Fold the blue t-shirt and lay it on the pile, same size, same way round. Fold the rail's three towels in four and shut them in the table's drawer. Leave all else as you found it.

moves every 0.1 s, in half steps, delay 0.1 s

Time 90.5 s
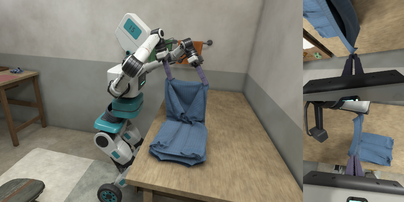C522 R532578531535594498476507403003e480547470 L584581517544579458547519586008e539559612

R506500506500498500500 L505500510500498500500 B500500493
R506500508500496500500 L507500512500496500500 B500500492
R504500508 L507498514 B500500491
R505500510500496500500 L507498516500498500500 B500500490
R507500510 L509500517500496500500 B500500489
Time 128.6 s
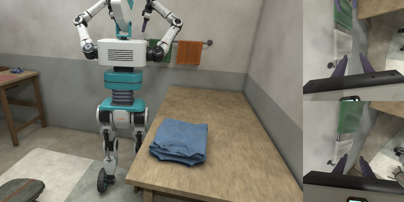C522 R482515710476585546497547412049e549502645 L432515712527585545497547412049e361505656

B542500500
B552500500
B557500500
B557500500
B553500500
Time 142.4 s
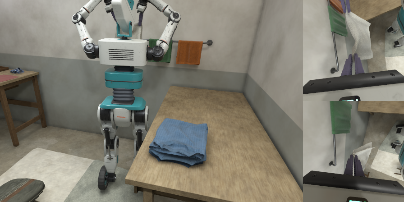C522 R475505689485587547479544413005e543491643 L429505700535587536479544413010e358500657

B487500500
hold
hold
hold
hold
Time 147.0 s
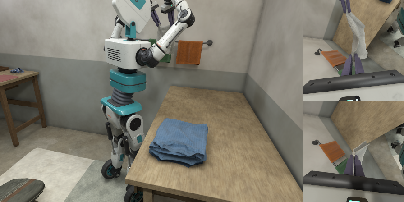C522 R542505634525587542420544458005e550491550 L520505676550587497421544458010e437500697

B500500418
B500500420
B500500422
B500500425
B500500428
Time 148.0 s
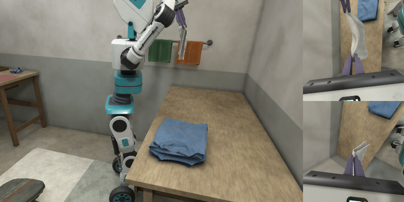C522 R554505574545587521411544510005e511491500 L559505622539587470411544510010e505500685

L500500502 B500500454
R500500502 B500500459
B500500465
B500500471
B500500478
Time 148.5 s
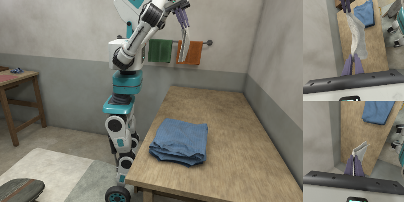C522 R551505559548587514413544523005e500491493 L563505605535587464413544523009e518500677

L500500502 B500500484
R500500502500500500500 B500500490
hold
L500500502
hold
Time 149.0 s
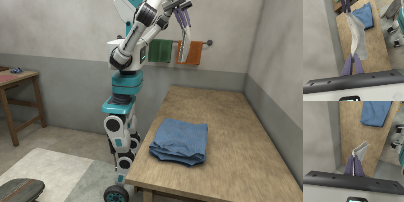C522 R549505554548587511415544528005e495491491 L564505599533587462415544528009e523500674

hold
hold
hold
hold
hold
hold
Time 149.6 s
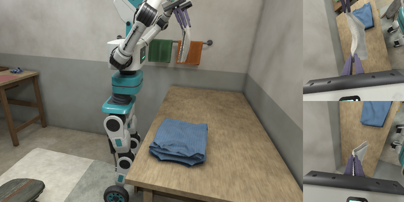C522 R549505554548587511415544528005e495491491 L564505600533587462415544528009e523500674

R500508500e500508500 L500508500e500508500
R500522500e500522500 L500522500e500522500
R500536500e500536500 L500536500e500536500
R500546500e500544498 L500546500e502544502
R500552500e500546494 L500552500e502548506
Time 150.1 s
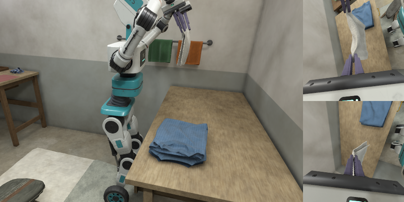C522 R549511554548587511415544528005e495496490 L564511600533587462415544528009e523505674

R500548500e500544496 L500548500e502544504
R500540500e500540500 L500540500e500540500
R500538500e500538502 L500538500e500538498
R500538500e500540500 L500540500e500540500
R500538500e500540500 L500540500e500540500
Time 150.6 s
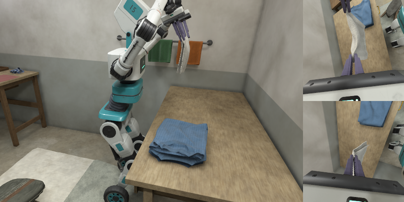C522 R549525554548587511415544528005e495510490 L564525600533587462415544528009e523520675

R500534500e500538504 L500534500e498536498
R500524500e498532508 L500522500e496528492
hold
hold
hold
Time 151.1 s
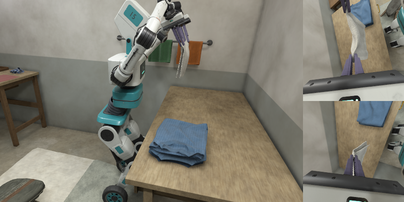C522 R549530554548587511415544528005e495517491 L564530600533587462415544528009e522526674

hold
hold
hold
hold
hold
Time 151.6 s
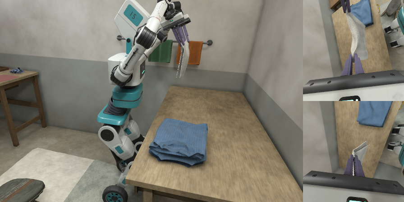C522 R549530554548587511415544528005e495516491 L564530600533587462415544528009e523525674

hold
R514510495 L514512497
R533522492500498498500 L531522492500498498500
R545530489 L543530489
R551532485 L547530487498498498500
R555532483500500498500 L553532487
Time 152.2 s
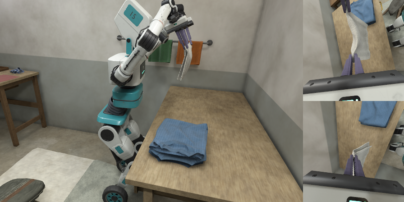C522 R558536552548587512414544527005e499520488 L573536598534586462415545527009e526528673

R561534484 L559536487
R567538482500498498500 L563540484500498498500
R571540482500498498500 L567540482
R571542480500498496500 L569540482500498498500
R573544480 L571544482498498498500
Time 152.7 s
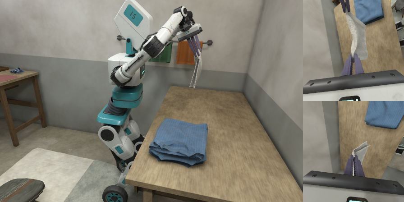C522 R575545548549586512415545525005e504526487 L588545594535586463415546526009e531533669

R575546478 L573546482498496496500
R577546481498498498500e524522505 L573546482
R575546480498498496500 L571546484
R573548478 L569548484498498498500
R571550480 L567550482
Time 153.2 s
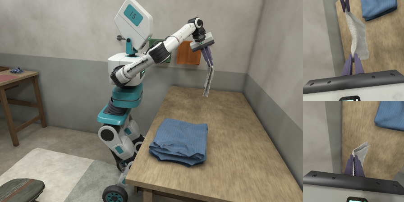C522 R598560541550585512415547524005e513535488 L610560588537585463415547523009e539540659

R569550482500498496500 L567552484500498496500
R563552482 L563552486
R559552482 L557550485500496498500
R553550485500498498500 L551550487498496498500
R547550489 L545552489
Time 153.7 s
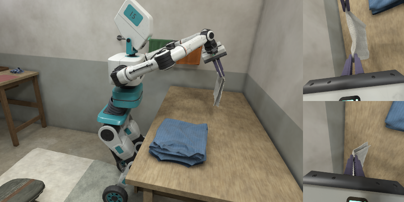C522 R613573537551585513415548523005e519542491 L625573584538585463415548522009e543546650

R539552490498498496500 L539552490500498496500
R531552492 L531552492
R522550493 L520550495500498498500
R514546497500498498500 L512546497498498498500
R506528498 L506528500
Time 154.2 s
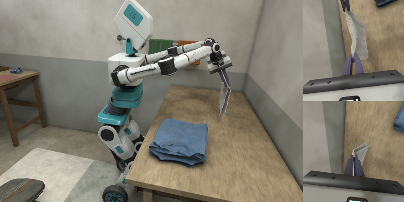C522 R622587534552584514415549521005e523550492 L634587582541584464416550521009e546553645

hold
R498498500 L498500500
hold
R500500500
hold
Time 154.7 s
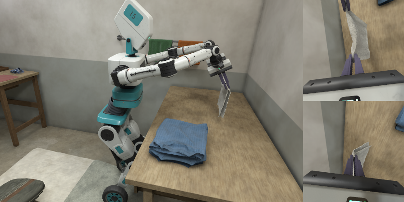C522 R623590534553584514416550520005e523552491 L634590582541583463416550520009e546555647

hold
hold
hold
hold
hold
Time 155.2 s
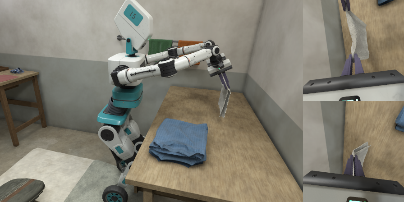C522 R623590534553584514416550520005e523552491 L634590582541583463416550520009e546555647

hold
hold
hold
hold
hold
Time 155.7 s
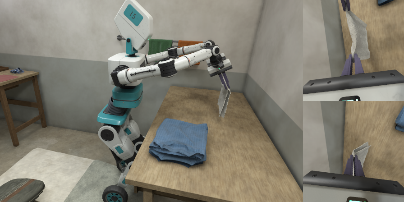C522 R623590534553584514416550520005e523552491 L634590582541583463416550520009e546555647

hold
hold
hold
R496522502500500498500 L496522500
R488546503498500496500 L490546501500500498500
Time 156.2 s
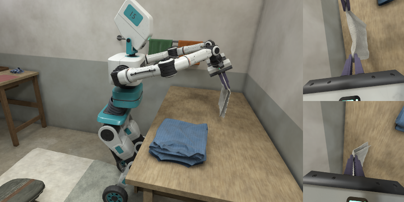C522 R623590534553584514416550520005e523552491 L634590582541583463416550520009e546555647

R480558505 L482558505
R474558506500500498500 L471556508498500498500
R467556508500500498500 L465556508498500498500e490520562
R465558508500500496500e484514469 L465556508498500498500
R461556510500500496500 L461556510498500496500
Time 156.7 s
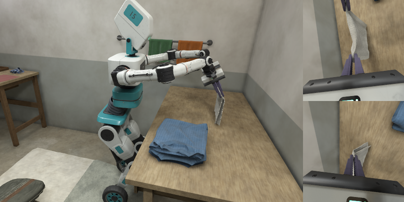C522 R616606536555582513417552520005e520557482 L627606584544582463417553520009e546561661

R453556511498500496500 L455556511498500496500
R447556513498500496500 L447556513498500496500
R441556513498500494500 L441556514498500496500
R437554514498500494500 L437554514498500496500
R437552516 L435554514500500496500
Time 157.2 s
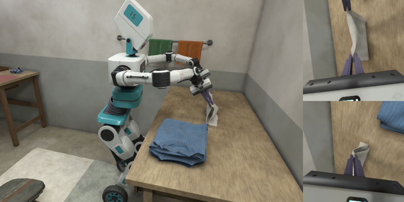C522 R601621539560579512420557519005e515562474 L613621587548579462420557518009e542567676

R439552514498500496500 L437550514500500494500
R441548513498500494500 L439550512498502496500
R443546513 L443546513498502496500
R447544513498500496500e496516494 L447544513500500496500
R447542513498500494500 L447544513500500496500e484516525
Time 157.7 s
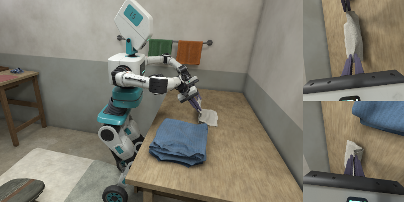C522 R584636544563577511423561519005e511569469 L595636591552576461423562518009e535575688

R447542513 L447542513
R449540513498500496500 L447540513498500498500
R451538513 L449540513498500496500
R453536511498500496500 L453538511
R457534509498500494500 L457534509500500496500
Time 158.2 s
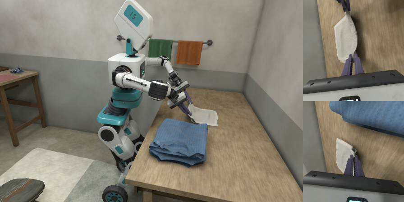C522 R571646547566574510425564518005e511575469 L582646595554574460426564518009e531580693

R463528510 L463528508500500496500
R469522508500500496500 L470522506498500496500
R482512503 L484514503
R494506502 L496504502
hold
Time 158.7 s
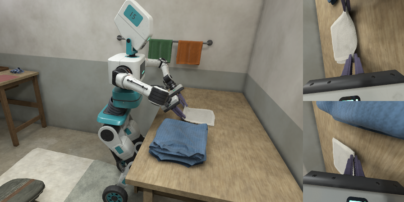C522 R563652549569572510428567518005e512582470 L574652596557572459428567517009e527586696

L500500500
hold
R502498498498500500510 L500500500500500500510
R504496498498500500509 L502498500500500500505
R506494498500500498523 L506494498500500498519
R506492498 L508492498
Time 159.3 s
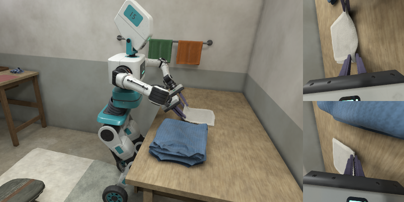C522 R563651549568572510427567517005e512582470 L575652596556572459428567517018e527586696

R504492498500500500520 L506492498500500500516
R498492500500500502500 L498492500500498504500
R490494501502500504518 L488494503502500506518
R482494505502500506500 L482494505502500506500
R476494507502500506520e502486502 L478494507502500506500e498486504
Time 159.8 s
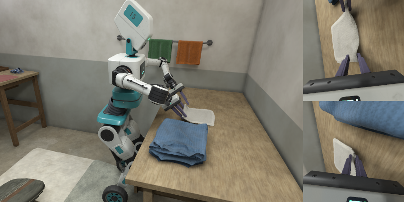C522 R563650548567573510426565518015e512581469 L574650597555574460426565518032e528585696

R476494507502500506500 L476492507502500506500
R478490505502500506507 L478490505502500506509
R482476505501500510500 L482478503502500508500
R488462503501500512507 L486462503503500510507
R490446503503500512500 L490446503503500512500
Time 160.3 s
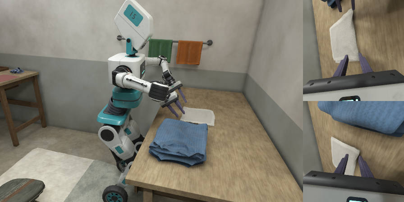C522 R557645550562578511422559519048e512577469 L568645598550578461422559518048e527581698

R490436503503500512508 L492436502503500512508
R492438502503500512500 L492436502503500512500
R494448502501500510500 L494448502503500510500e502462496
R496470502502500506500 L496470500502500506500
hold
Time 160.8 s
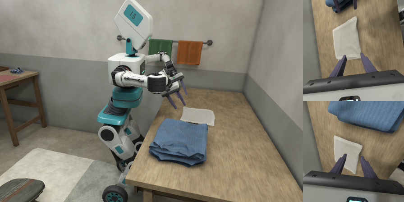C522 R555630551553583514416550520056e509566467 L566630598542583464416551520056e527571697

R502500500
hold
R500496500 L500496500
R504478498500498500500 L502478500500498502500
R508456498500496500500e488470497 L502458498500496502500
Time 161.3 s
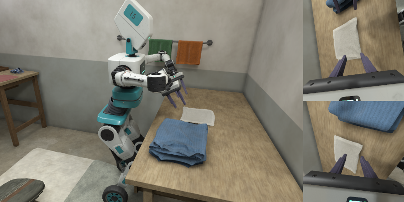C522 R555629551553584514416550520056e509565467 L566629598541584464416550520056e527570697

R512442497500494502500 L504442498500496500500
R514432497500494502500 L504432498500496500500
R514424497500494502500 L504422496500494502500
R516418497500494502500 L506416496500492502500e503454484
R518412495500494502500 L506412496500492502500e501450482
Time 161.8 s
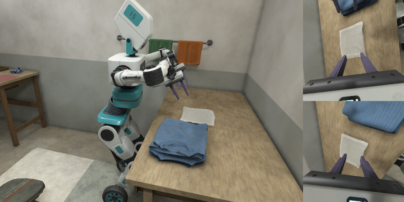C522 R558610550551585517414548516056e505557466 L567610598542584466414549515056e528562695

R518408495500492502500 L506408496500492502500
R518404495500492502500 L506404496500492502500
R520402495500492502500 L506402496502492502500
R520402495500492502500e497464516 L504400494502492502500
R520402495500492502500e499462520 L504402494500492502500
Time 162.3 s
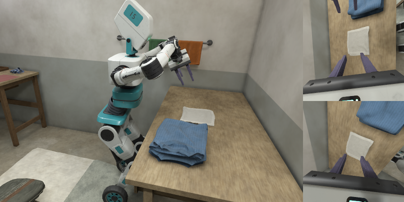C522 R564581548547586521412546509056e503546469 L569581597542586470412546508056e529547688

R520402497500492500500e505464524 L506404496500492502500
R520406497500494500500e506466526 L508406498500494502500
R518410495500494502500e506466530 L506410496500494502500
R518416495500494502500 L504416496500492500500
R516422497500494500500 L504422496500492500500
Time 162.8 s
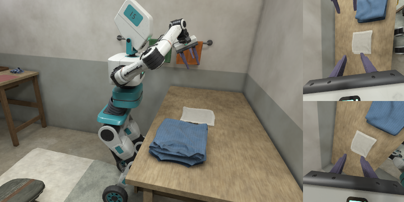C522 R569555547543587524410544502056e505536477 L570555596542586473410544502056e528534678

R514430497500494500500 L504428496500494500500
R512438497500496500500 L504438498500496500500
R510448499500498500500 L504450498500496500500
R506472498500498500500 L502472498
L502492500
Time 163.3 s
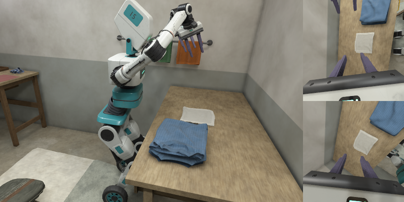C522 R572541547542587526410543499056e506530484 L571541595542587474410544499056e526528671

R502500500 L502500500
hold
L500500500
R500492498e496490498 L500492500e496486500
R500478498e496476498 L500476500e496470500
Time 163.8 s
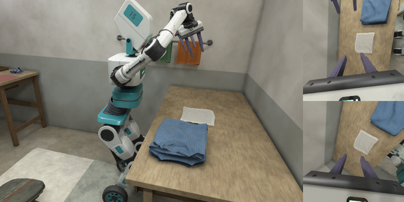C522 R572540547542587526410543499056e506530485 L571540595543587474410544499056e526527670

R500462500e500464500 L498462500e498460498
R500452502e500456504 L500454500e498456496
R500454500e500456504 L502454500e500456494
R500456500e500458502 L500456500e500458496
R500460500e500460498 L500460500e500460500
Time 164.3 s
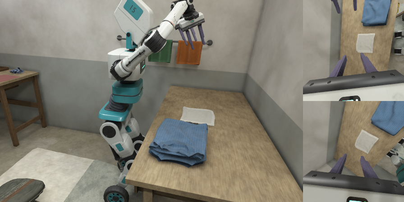C522 R572529546542587526410543499056e506520486 L571529595543587474410544499056e525517670

R500458500e500460498 L500460500e500458498
R500460500e500460498 L500462500e500460500
R500462500e500460498 L500462500e500460500
R500466500e500464496 L500464500e500462502
R500476500e500470492 L500476500e502468504
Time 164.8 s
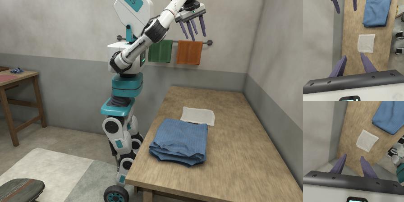C522 R572517547542587526410544499056e506509486 L571518595543587474410544499056e525506670

hold
hold
hold
hold
hold
